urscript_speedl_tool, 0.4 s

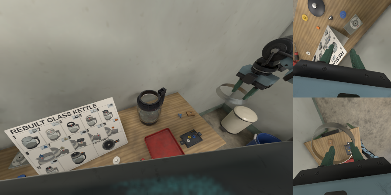R 450 337 353, 1 100 1, 35 0 -94, 46. L -554 334 151, 0 100 -2, -70 2 72, 50. Base. Camera 637, 0 72 69, 100 0 0

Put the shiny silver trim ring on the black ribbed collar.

speedl(in_tool([0.000, 0.000, 0.000, 0.00, 0.00, 0.00]), a=5) # right
rq_move(149) # right
speedl(in_tool([0.000, 0.000, 0.000, 0.00, 0.00, 0.00]), a=5) # left
rq_move(140) # left
set_base([0.013, -0.018, -0.093])
